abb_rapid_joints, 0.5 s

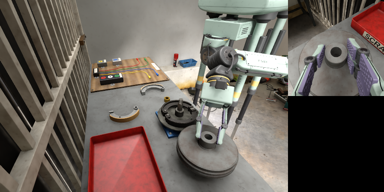R joints -95 94 75 119 125 74 -61, 724 350 100, 66 45 -60, 55 -83 -1, 42. Torso joints 577. Base. Camera 1025 495 427, -44 -70 -55, -83 55 -3
MoveAbsJ [-95.1,94.0,74.6,119.0,124.8,73.7,-61.1], vmax, fine, tool0;
g_MoveTo 42.4;
Set_torso [577.3];
Set_base [0.0,0.0,0.0];

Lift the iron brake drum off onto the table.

MoveAbsJ [-95.0,91.5,79.8,119.5,130.8,72.3,-64.9], vmax, fine, tool0;
g_MoveTo 59.7;
Set_torso [571.9];
Set_base [0.0,-0.1,0.0];
